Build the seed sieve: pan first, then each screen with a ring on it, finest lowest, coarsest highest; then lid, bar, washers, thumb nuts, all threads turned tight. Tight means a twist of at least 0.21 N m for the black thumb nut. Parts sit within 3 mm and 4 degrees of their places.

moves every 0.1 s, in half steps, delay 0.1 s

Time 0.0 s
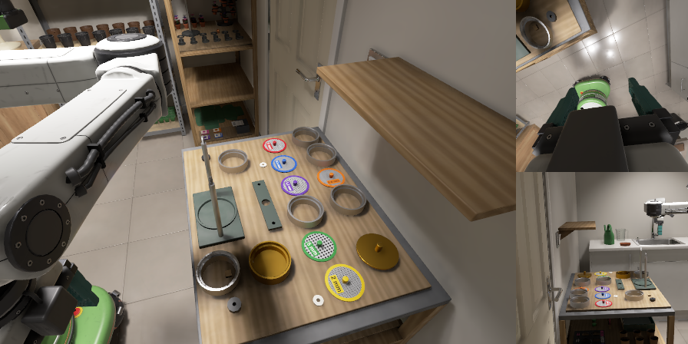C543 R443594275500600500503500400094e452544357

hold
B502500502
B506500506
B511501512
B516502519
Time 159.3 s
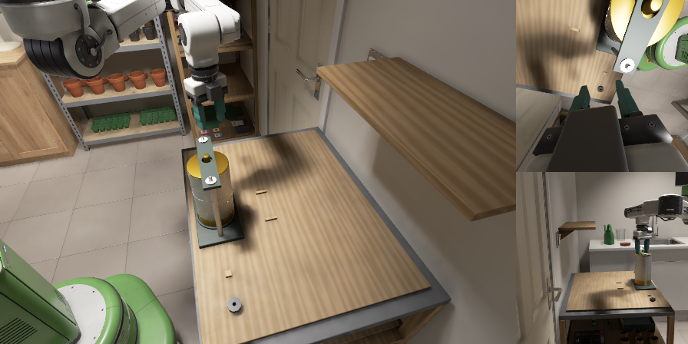C543 R468605415500600500428500430050e432537488

R504528530500460500500
R501532525502462499500
R497536518502462499500
R494538514500462500500
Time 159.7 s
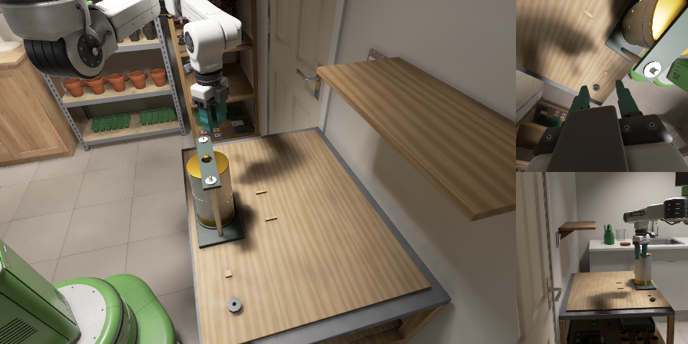C543 R468612420500600500451500413050e427541490

R492540510500460500500e488520508
R491540507500460500500
R490540503500462500500
R488540503500462500500
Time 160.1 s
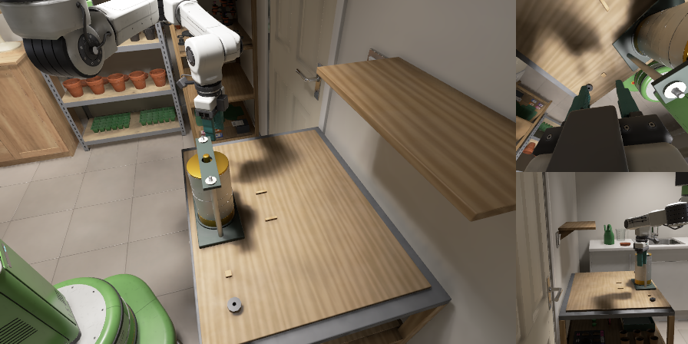C543 R467620422500600500474500403050e425545491

R488540503500460500500
R488538503500460500500
R487538506500462500500e485530504
R486538508500462500500e482528503
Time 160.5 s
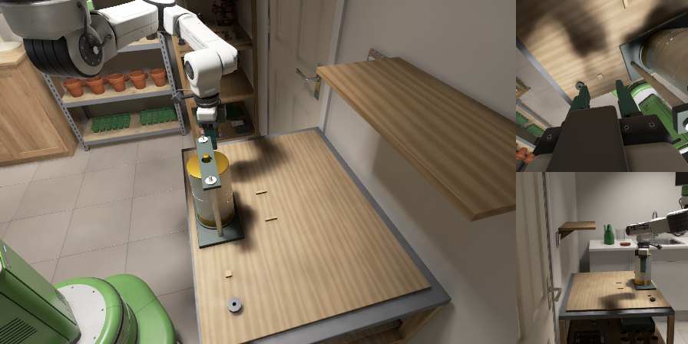C543 R464628422500600500503500400050e423552492

R485536513500460500500e476530503
R486534516500460500500e470528504
R484534519500462500500
R483532521500462500500
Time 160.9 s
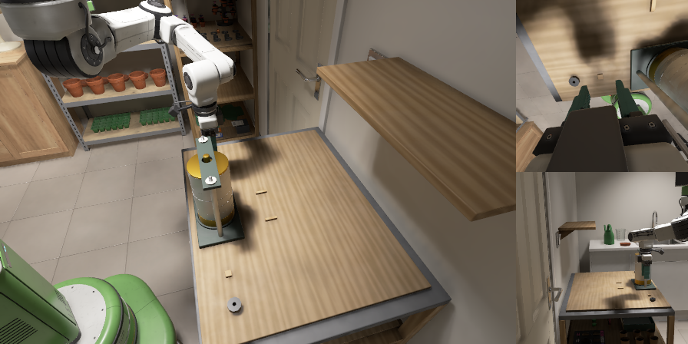C543 R461636425500600500531500405050e418559493

R484528525500460500500
R483526530500460500500
R484524531500462500500
R484520533502462499500
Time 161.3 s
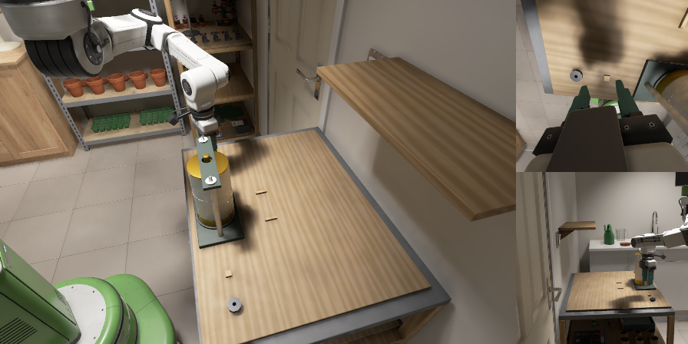C543 R457643432500600500560500420050e406565494

R482518534500460500500e450510499
R482518534500460500500
R482520534500462500500
R484522533500462500500
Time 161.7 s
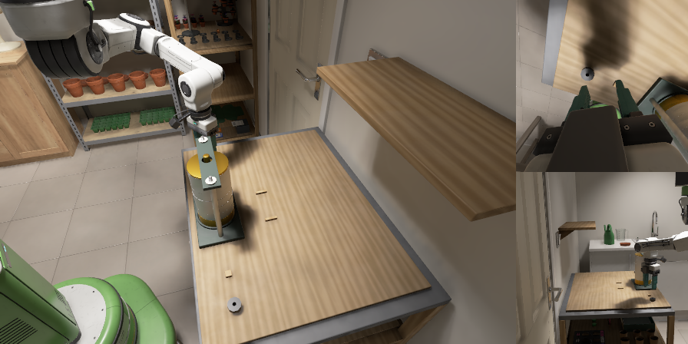C543 R454647439500600500580500440050e395568494

R484528531500464500500
R485532529500470500500
R492522517500484500500
R497508505
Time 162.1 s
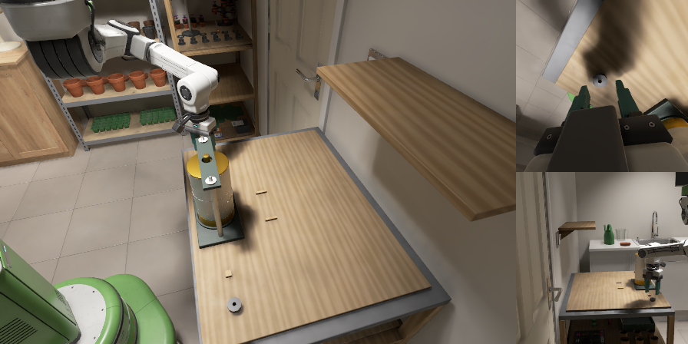C543 R451653445500600500591500458050e387572492

hold
hold
R498516501500492500500
R498532501502488499500e501518496
R498536501500490500500
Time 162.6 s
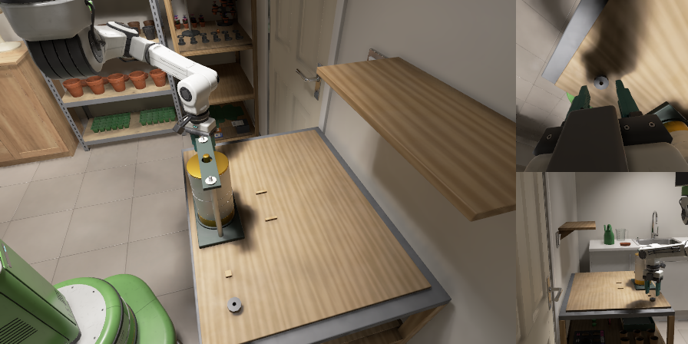C543 R451654445500600500592500460050e386573492

R500532500
R500526500
R500516500
R498508501
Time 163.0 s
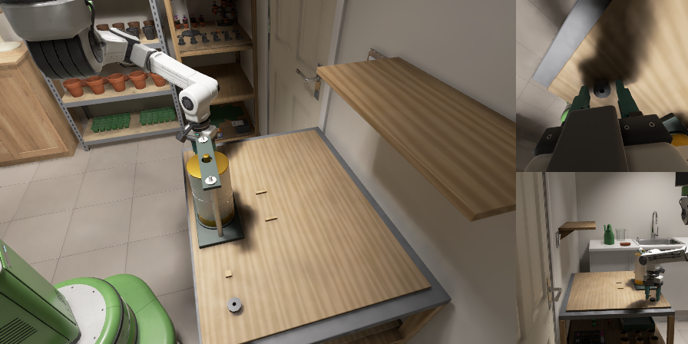C543 R451661445500600500593500464050e386577491

hold
hold
R501498498500500500460
R501498498500500500460
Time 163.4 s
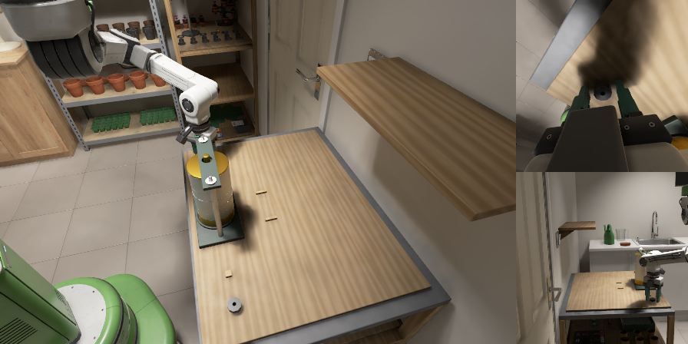C543 R451662445500600500593500464050e386578490

R500500500500500500460
hold
R500500500500500500460
hold
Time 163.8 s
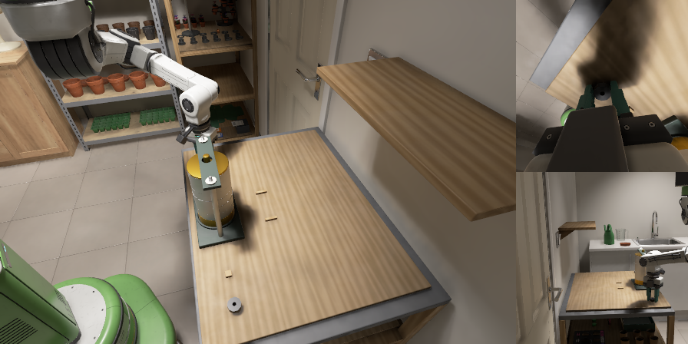C543 R451662445500600500593500464031e386578490

hold
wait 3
R504476493500502500500
R511452480500504500500
R524440460502508499500
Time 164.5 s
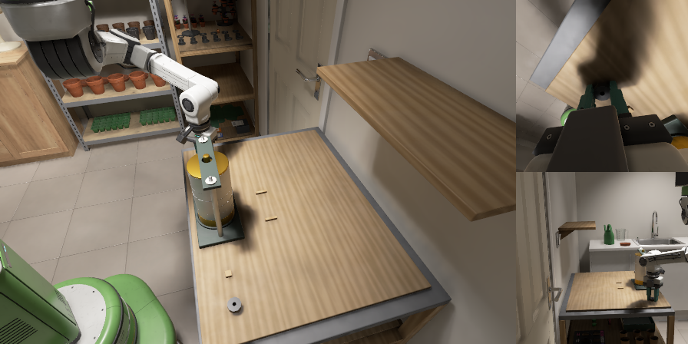C543 R451659444500600500593500463030e388576491

R535440440502512501500e581492509
R542440428501514502500e602494503
R546438425500516500500e609494497
R544430428500516500500e608488493
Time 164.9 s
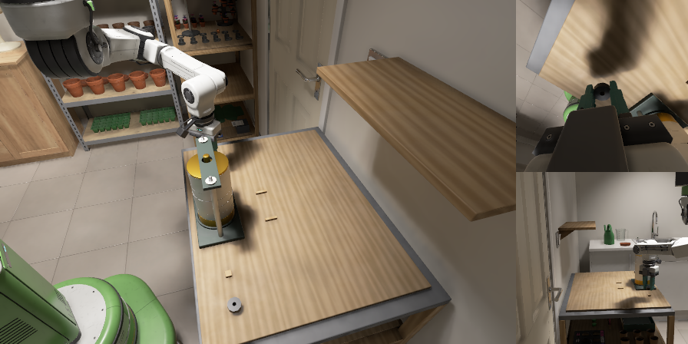C543 R458648433500600501590500456030e402575492

R540422433500516500500e605480488
R534414443500516500500e592466489
R530408452500516500500e584456487
R525400462498514501500e566446490
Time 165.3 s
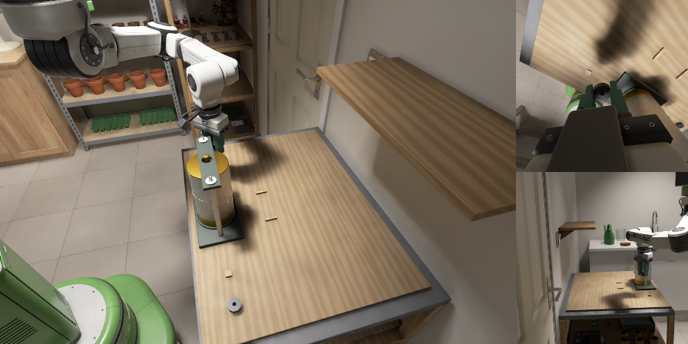C543 R466632419500600501584500446030e423571490

R518396466498516501500
R507398467500516500500
R498402461500516500500
R483412453500514500500
